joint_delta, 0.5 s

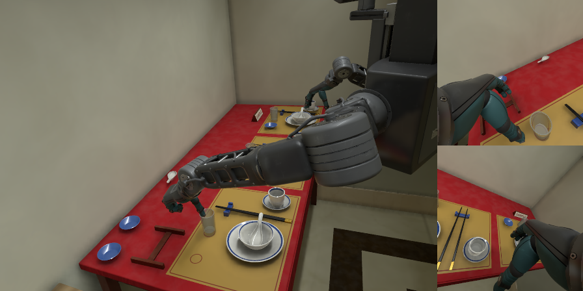R joints 35 52 -29 133 42 -97 50, 470 -222 937, 0 0 -100, 100 0 0, 96, tips 15 -12 123, 21 106 124, 4 106 125, -13 107 122. L joints 61 127 -86 118 100 -26 20, 328 596 885, 12 -24 -96, -89 -45 0, 85, tips 15 4 125, 24 -97 125, 7 -96 125, -10 -40 66. Torso joints 254. Base. Camera -332 905 1435, 74 -51 -44, -60 -79 -11

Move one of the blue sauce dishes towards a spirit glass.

Rt500500500 L400384624344317421757501t500500500i500500500m500500500r500500499 B500500500
